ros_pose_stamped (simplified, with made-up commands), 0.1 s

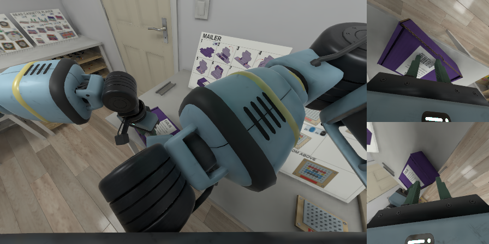R 369 44 140, 57 5 -82, -82 -8 -57, 40. L 489 128 81, 16 -6 -98, 38 92 0, 36. Base. Camera 217 0 450, 67 0 -75, 0 -100 0
right_pose: {position: {x: 0.3686, y: 0.0440, z: 0.1398}, orientation: {x: -0.708, y: 0.640, z: -0.202, w: 0.220}}
right_gripper: {position: 0.0400}
left_pose: {position: {x: 0.4895, y: 0.1282, z: 0.0806}, orientation: {x: 0.194, y: 0.977, z: -0.015, w: 0.087}}
left_gripper: {position: 0.0363}
base: {forward: 0.0000, left: 0.0000, turn_left: 0.000}

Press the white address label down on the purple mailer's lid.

left_pose: {position: {x: 0.4896, y: 0.1287, z: 0.0673}, orientation: {x: 0.193, y: 0.977, z: -0.016, w: 0.087}}
base: {forward: -0.0001, left: 0.0001, turn_left: 0.000}
